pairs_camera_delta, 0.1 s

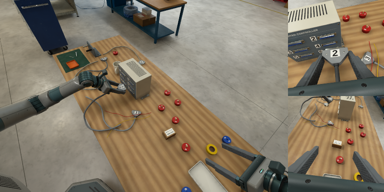R 304 240 571, -48 -12 87, 82 -43 39, 100. L -160 -50 956, 60 16 78, 51 68 -53, 69. Camera 878, 4 -63 -77

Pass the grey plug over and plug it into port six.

R: position x=+0 y=+0 z=+0 | L: position x=+7 y=+27 z=+61 rotation rx=+2.7 ry=+0.5 rz=-4.8 grip=-10
